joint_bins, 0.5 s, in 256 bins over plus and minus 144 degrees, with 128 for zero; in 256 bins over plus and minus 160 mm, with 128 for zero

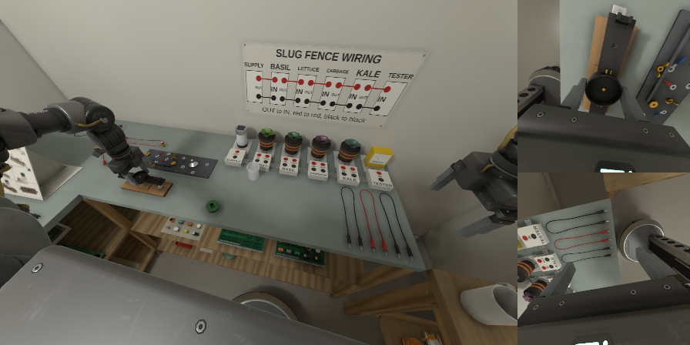R joints 137 49 -126 124 -75 25 -116, 428 -354 271, 0 0 -100, -100 -7 0, 110. L joints 103 69 -122 81 -70 8 13, 454 610 70, 0 0 -100, 100 3 0, 59. Torso joints 775. Base. Camera 126 19 618, 64 16 -75, 24 -97 0

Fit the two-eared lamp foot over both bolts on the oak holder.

128 128 128 128 128 128 128 255 126 128 128 128 130 128 128 115 128 128 128 128
